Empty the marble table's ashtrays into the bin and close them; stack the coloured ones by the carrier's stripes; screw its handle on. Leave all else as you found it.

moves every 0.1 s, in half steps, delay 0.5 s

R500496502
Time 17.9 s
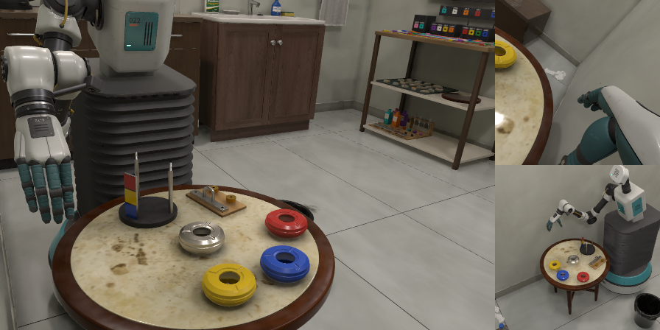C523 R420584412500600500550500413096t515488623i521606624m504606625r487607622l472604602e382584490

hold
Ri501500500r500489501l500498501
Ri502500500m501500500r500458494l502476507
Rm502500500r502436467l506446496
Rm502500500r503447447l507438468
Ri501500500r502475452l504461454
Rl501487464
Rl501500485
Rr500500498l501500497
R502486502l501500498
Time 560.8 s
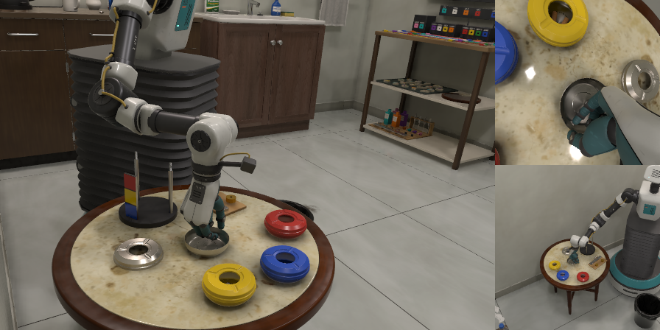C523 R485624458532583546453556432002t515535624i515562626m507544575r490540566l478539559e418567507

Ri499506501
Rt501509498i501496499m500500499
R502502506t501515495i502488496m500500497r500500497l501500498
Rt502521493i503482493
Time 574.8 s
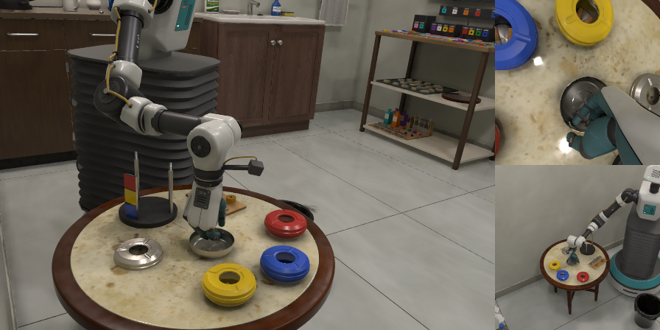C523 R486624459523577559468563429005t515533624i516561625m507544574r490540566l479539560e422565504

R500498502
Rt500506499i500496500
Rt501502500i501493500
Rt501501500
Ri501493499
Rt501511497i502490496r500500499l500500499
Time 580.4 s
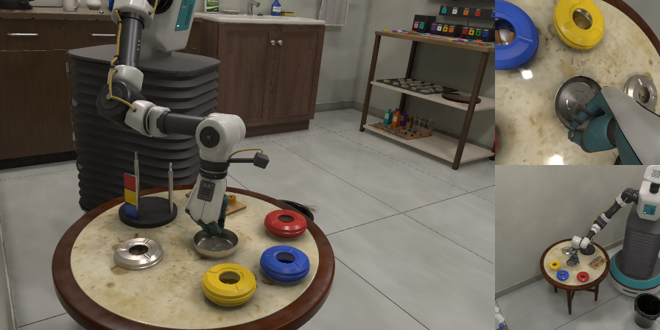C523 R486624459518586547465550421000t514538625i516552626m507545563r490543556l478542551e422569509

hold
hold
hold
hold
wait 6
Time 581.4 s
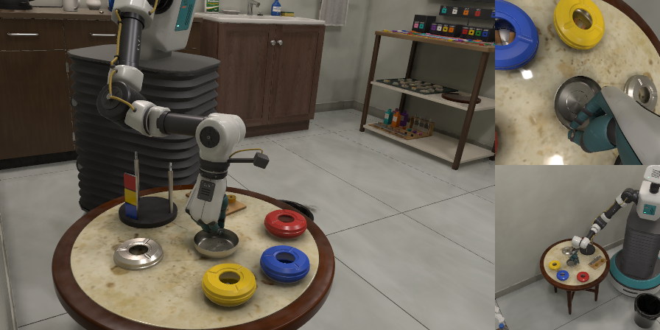C523 R486624459518586547465550421000t514538625i516552626m507545563r490543556l478542551e422569509

hold
hold
hold
hold
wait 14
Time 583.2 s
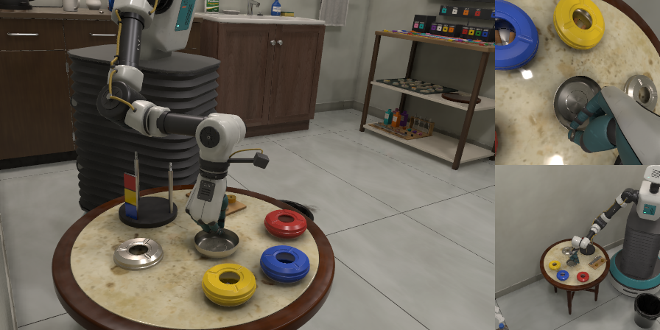C523 R486624459518586547465550421000t514538625i516552626m507545563r490543556l478542551e422569509

hold
hold
hold
hold
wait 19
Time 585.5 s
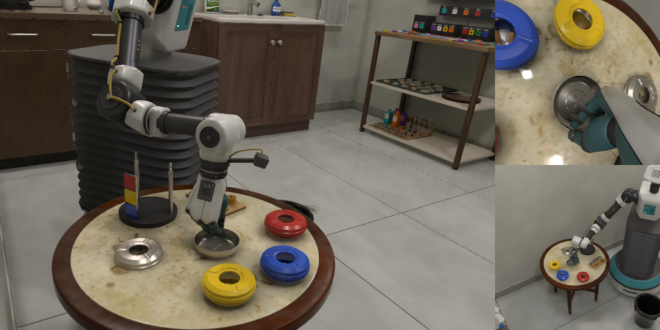C523 R486624459518586547465550421000t514538625i516552626m507545563r490543556l478542551e422569509

hold
hold
hold
hold
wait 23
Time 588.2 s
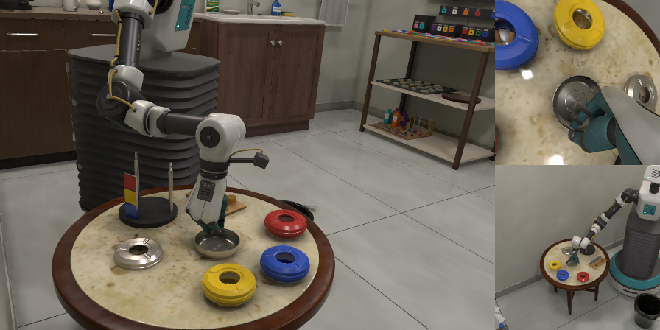C523 R486624459518586547465550421000t513538625i516552626m507545563r490543556l478542551e422569509

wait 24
R498494502
R498492502
R500490502
R500490502
R500488502
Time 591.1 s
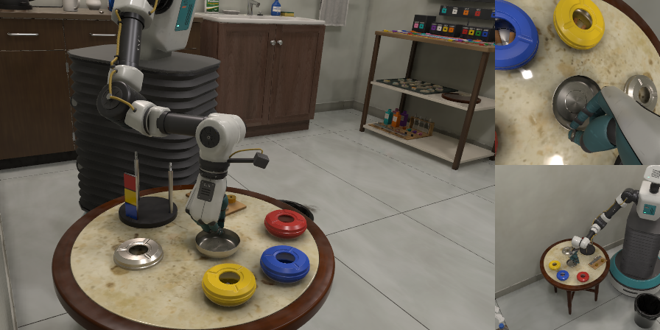C523 R486624459518586547465550421000t513538625i516552625m507545563r490543556l478542551e422569509

R498488502
Rt503515495
R500494504
hold
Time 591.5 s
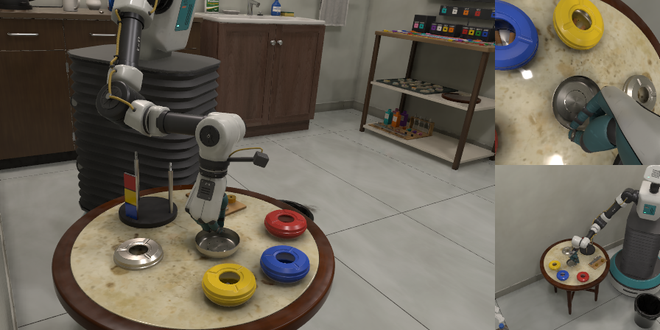C523 R486623459518586547465550421000t513538625i516552625m507545563r490543556l478542551e422569508

hold
hold
hold
hold
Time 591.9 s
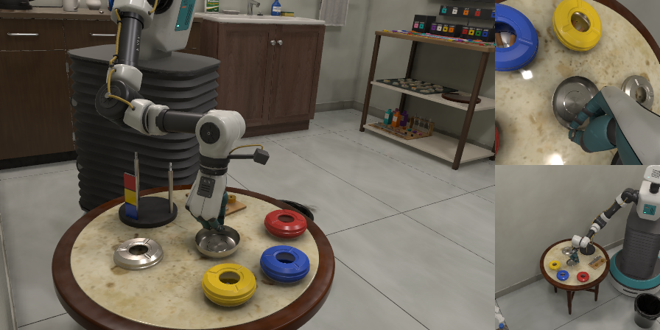C523 R486621459518586547465550421000t513538625i516552626m507545563r490543556l478542551e421568508

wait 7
R498502500508500498500
R498506498516500496500
R498506496522500496500
R498504494526500496500
R498504494530500496500
R498502496532500496500
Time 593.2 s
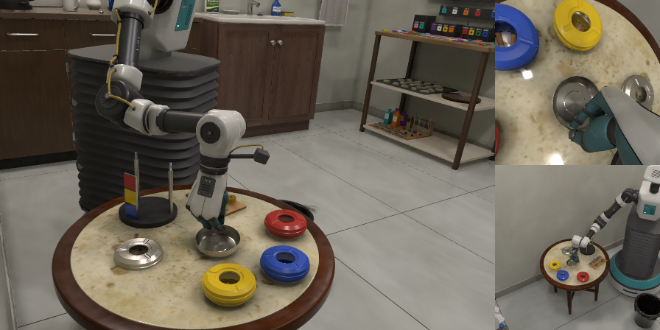C523 R486621459518586547465550421000t513538625i516552626m507545563r490543556l478542551e422569508

R498502500532500496500t503507497i501495498m500500501r500500501l500500501
R500500500528500494500t503508498i501494498m500500502r500499502l501499501
R500496502520500496500t503510497i501492497
R498494502512500498500t504511496i502491496l501499501
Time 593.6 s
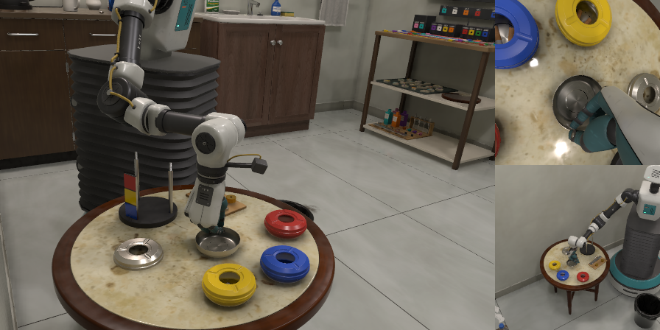C523 R486623459520580557466560428000t513538625i516552626m507545563r490543556l478542551e424566505

R498492502t504513495i502489495m500499501
R498490502t504514495i502488495r500500501l500500501
R500486502t505515495i502487495
R498486502t505516494i503485494m500500501
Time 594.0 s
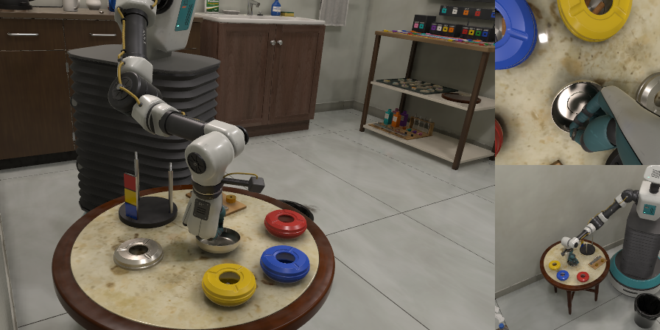C523 R486624458522564574468576444000t512541624i517549625m507545563r490543556l478542551e433561501

R498488502t505513496i502488495m500501499r500500499l500501499
Rt503503499i499498499m500500497r500501498l500501498
Rt504502499i501499499m500500499r500500499l500500499
Rm500500501r500500501l501499501
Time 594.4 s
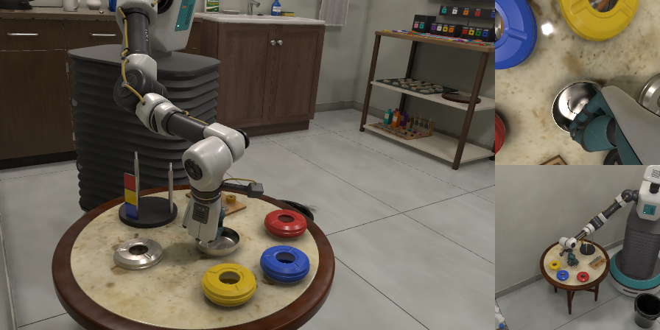C523 R486623459523557579469581450000t512542624i517550625m507544565r490542558l479541552e435559500

Rm500500503r500499502l501499502
R498494502496500500500t503501499i501499500m500500503
R498490502488500502500t503497500i500504501m500499505r500499504l500500503
R498486504480500504500t502492500i499509501m499500506l500499503
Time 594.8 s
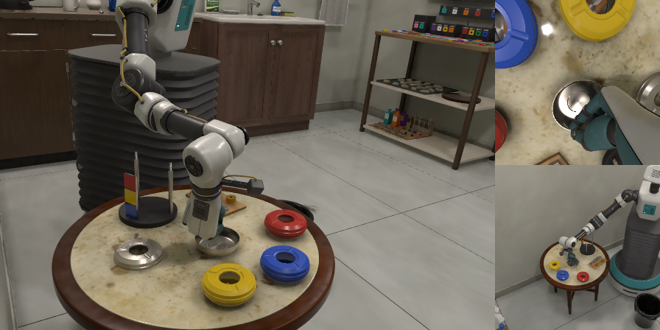C523 R486621458523557579469581450000t511542624i518549625m507545564r490542557l478542552e434559499

R500484504476500504500t502491501i499511501m499500506
R500486504478500502500t500493501i498508500m500500505r500500502l500500502
R500488504480500502500t500497501r500500502l500500502
R498490502486500502500i499501500
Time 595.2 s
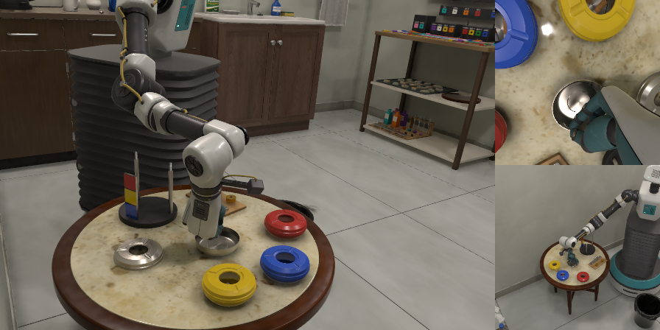C523 R486621458523558578469580449000t512541623i518551625m507544566r490542559l479541553e434559499

Rt500501500i499500500r500500502l500500502
hold
hold
R506502508496490500500r500499501l501499501
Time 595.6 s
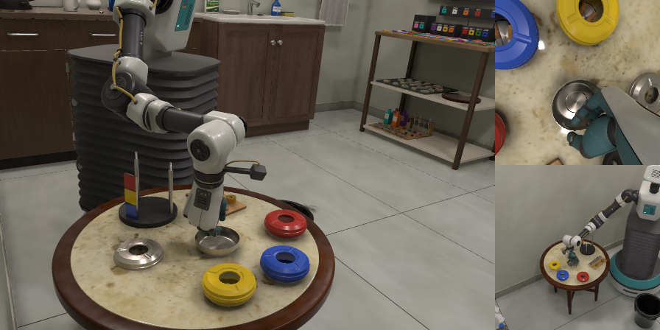C523 R486620458521570568467571438005t515533624i517561626m506544573r490541562l478540556e427562501

R510508514490482500500
R510512516492482500500r500499501
R504512512494490500500
R502512508498496500500t501500500
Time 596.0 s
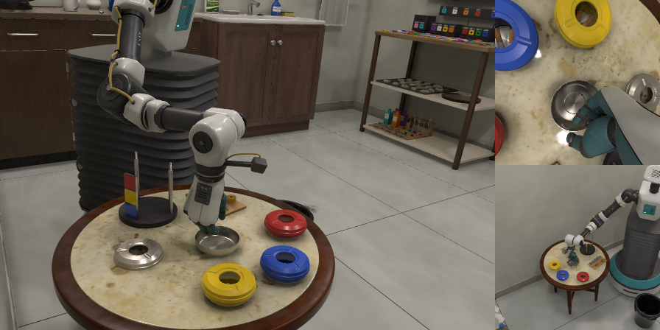C523 R486619458521574564467567433006t514532624i516562626m507544575r490541564l478540558e425563502

R500510508
R500504506
hold
hold
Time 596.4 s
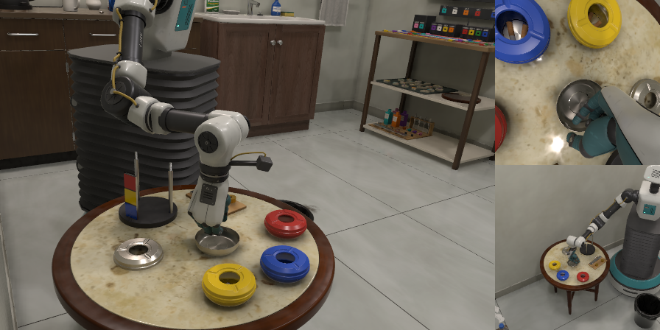C523 R487621460514577562473564428005t514532624i515562626m507544575r490540566l479539559e426565505

R500498502t500505500i501496500
R500500502
Ri501496500
Rt500499500i500496500
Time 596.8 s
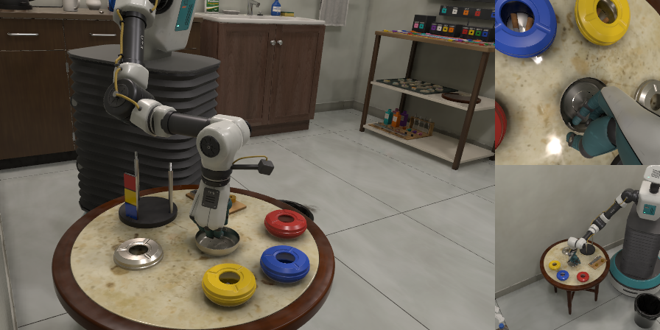C523 R487624461513577562475563427005t515532624i516561626m507544575r490540566l479539560e427567506

Rt500506498i500496498m500500499
Rt501514495i501488495m500500497r500500498l500500498
Rt502522492i503482492r500500497
Rt502522491i503483492m500500497l501500497
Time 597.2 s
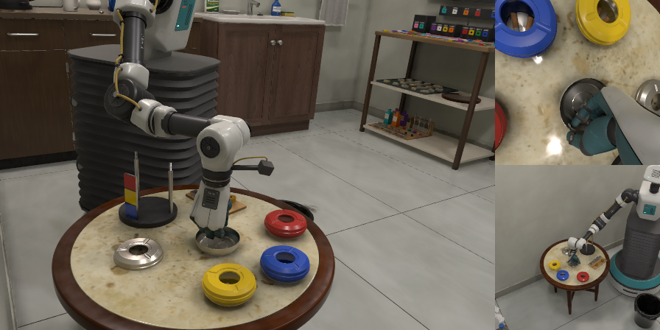C523 R487624461513577562475563427001t515534625i516557626m507544575r490540566l479539560e427567506

Ri503485493m500500497r500500497
Rm500500497r500500497l501501497
Rt502519493i499490495m500500497
Rt503511497i499495498m500500497r500500497l500500498
Rt503505499i498501500m500500497r500500497l500500498
R498494502m500500497r500501498
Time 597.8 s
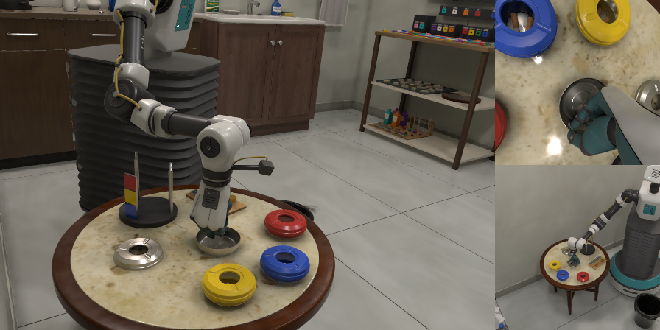C523 R488624461513578562475563427000t515536624i517551624m507544572r490540563l479539557e427567506

R498494500i499500500l500501499
R498492498r499502500
R498492498m500500501
R498492496
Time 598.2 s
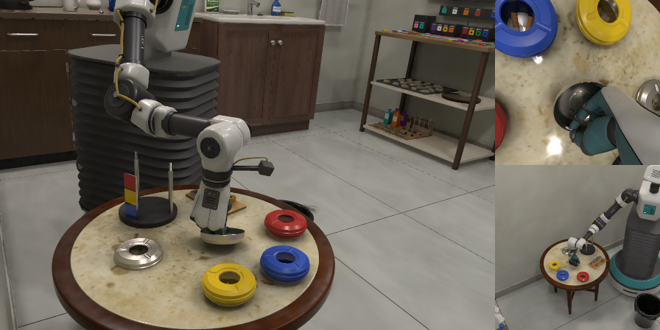C523 R488624461513577562475563427000t512539623i518549623m507544568r491540560l479540555e428567506

R498492498
R498490498
R498490500l500500501
R498488500
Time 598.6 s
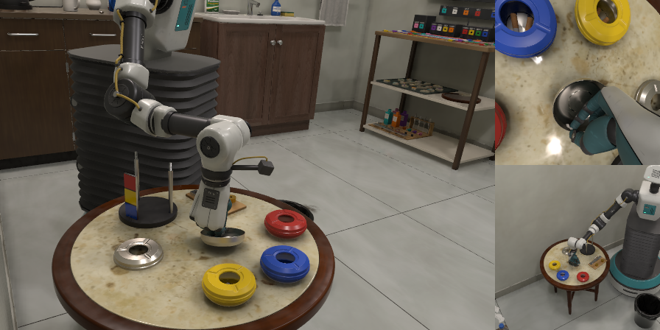C523 R487624461513577562474563427000t513539623i517551623m507544565r490541558l479540553e427567506

R498486502
R500486502t503506498i501496499m500500499r500500499l500500499
R500486502t503507498m500501498r500501498l500501498
R498488502
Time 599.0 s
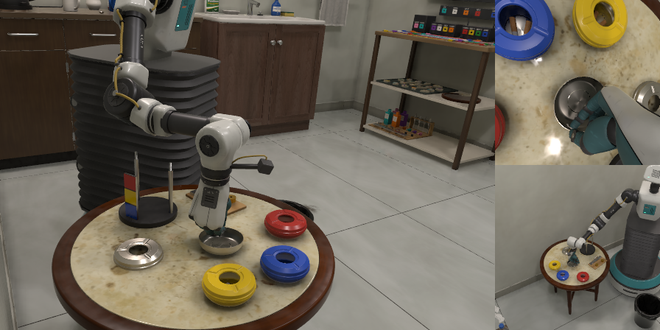C523 R487623460513577562474563427000t513539623i517551624m507544566r490542559l479540553e427566505

Ri500496498m500501498r500501498
Rl500500499
R500496502
Rt503507498m500500499
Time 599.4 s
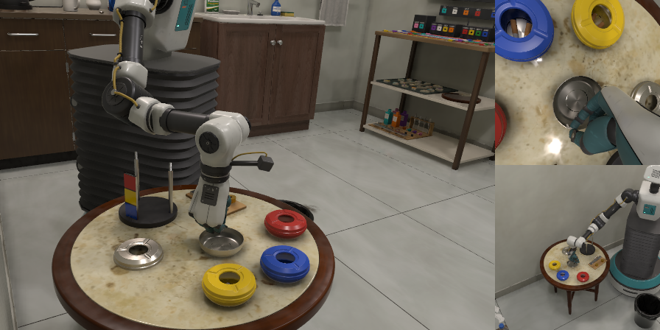C523 R487621460513577562474563427000t513539623i517551624m507544566r490542559l478540554e427566505

hold
hold
R500476506496496498500
R504458512492490498500
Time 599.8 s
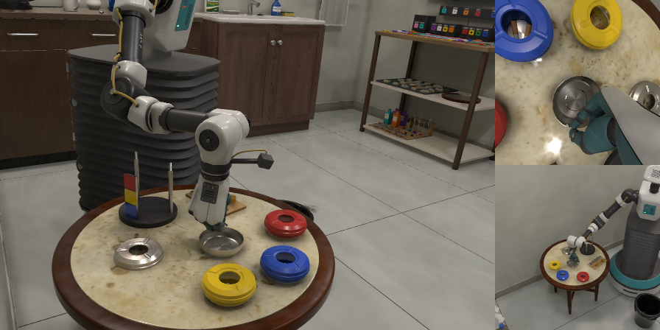C523 R487620460513577562474563427000t513540623i517552624m507545564r490543556l478541551e426565504

R510458526484476494500
R516472542474462492500
R518482552468454490500t503508497i501494498
R520484552468452488500
R518484552468452488500
R518482552468450488500t503507498i501495498
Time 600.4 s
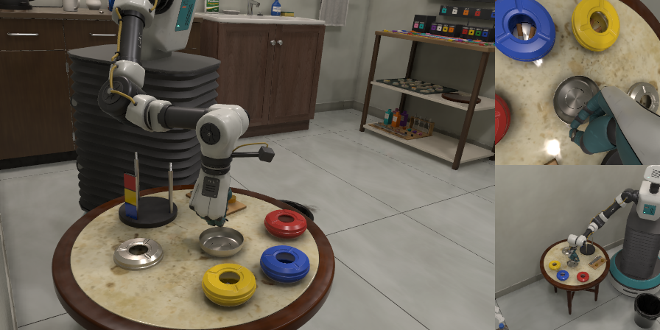C523 R487618460513578561476562425000t513540623i517552624m507545563r490543556l478541551e424565504

R518484552468452490500t503508498i501494498
R518484552468452490500t503507498i501495498l501501500
R516486554468452488500t503508498i501494498
R516484552468452488500i501495498
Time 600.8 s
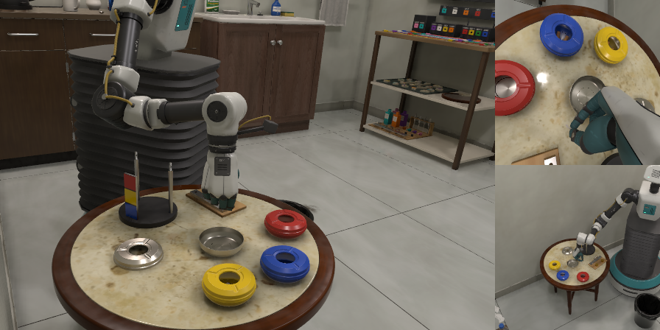C523 R490613468503588547502547412000t513540623i517552624m507545563r490543556l478541551e418571511

R514486546472458490500i501494498
R512488538476466492500t502507498
R506494524486480494500
hold
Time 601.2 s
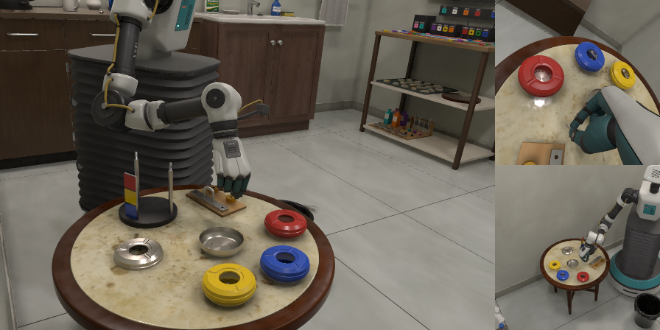C523 R494610478497597522541521411000t514540623i517552624m507545563r490543556l478541551e414578523

hold
hold
hold
hold
